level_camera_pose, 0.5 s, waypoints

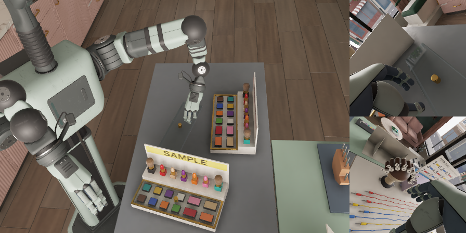R -267 671 418, 0 100 0, 75 0 -66, 81, tips 13 -10 103, 18 89 104, 3 90 105, -11 90 102. L -44 1046 984, -7 100 2, 32 1 95, 33, tips 13 -17 104, 20 -62 105, 5 -62 105, -8 -34 55. Base. Camera 1120, -8 72 69, 99 10 0
R433668355500600500575500434081t500500500i500500500m500500500r500500500 L489761496493600502532501595033t500500500i500500500m500500500r500500500 B500500500

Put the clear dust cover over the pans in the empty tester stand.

L477764495500600500539500592033t499500500
